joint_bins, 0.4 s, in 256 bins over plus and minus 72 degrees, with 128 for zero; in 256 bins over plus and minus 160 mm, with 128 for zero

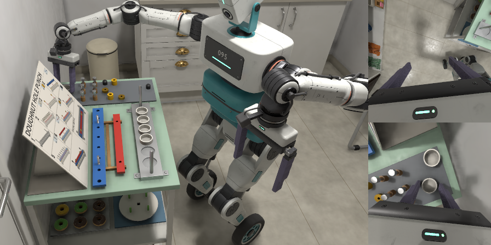R joints 97 56 -114 46 -66 72 -48, 559 -547 30, 15 10 -98, 55 -83 0, 62. L joints 148 59 -130 80 114 -108 14, 430 449 300, 0 0 -100, 0 -100 0, 128. Torso joints 298. Base. Camera 998 816 972, -50 -59 -64, -79 61 6

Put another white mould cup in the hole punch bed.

128 128 128 128 128 128 128 92 128 128 128 128 128 128 128 255 128 128 128 128
